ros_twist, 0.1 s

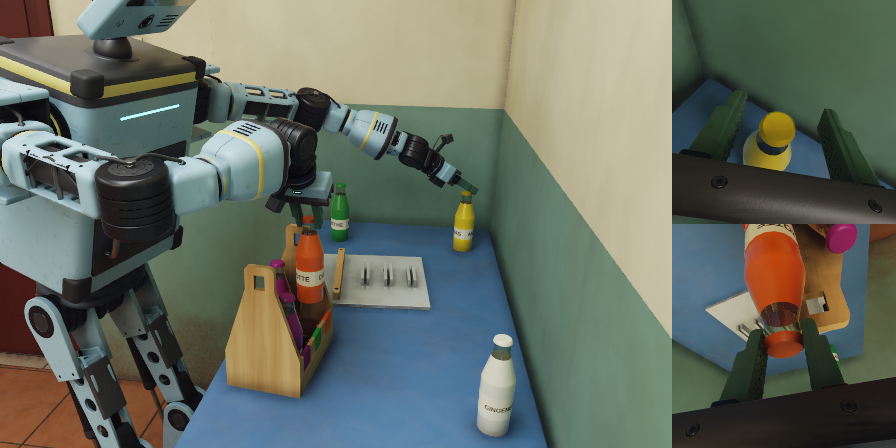R 427 77 288, -6 48 -87, -99 -13 0, 29. L 619 747 198, 67 51 -54, 60 -80 0, 60. Base. Camera 902 -921 697, -36 86 -35, 92 39 1

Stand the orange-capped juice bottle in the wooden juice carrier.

right_twist: {linear: {x: 0.001, y: 0.001, z: -0.099}, angular: {x: 0.00, y: 0.00, z: 0.00}}
right_gripper: {position: 0.000}
left_twist: {linear: {x: -0.002, y: 0.004, z: -0.072}, angular: {x: 0.00, y: 0.00, z: 0.00}}
left_gripper: {position: 0.060}
cmd_vel: {linear: {x: 0.000, y: 0.000}, angular: {z: 0.00}}
